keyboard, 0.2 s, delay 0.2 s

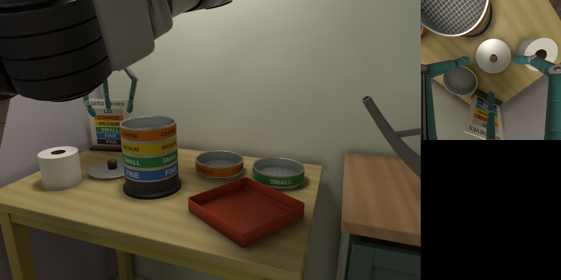R -282 190 916, -1 100 1, -99 -1 11, 94, tips 0 -53 199, 48 28 200, -45 26 200. Base. Camera 385, 0 30 95, 100 1 0

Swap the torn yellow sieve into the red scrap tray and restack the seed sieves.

> d28 r2 s22 z53 thumb 0 -12 0 index 10 6 0 middle -10 6 0
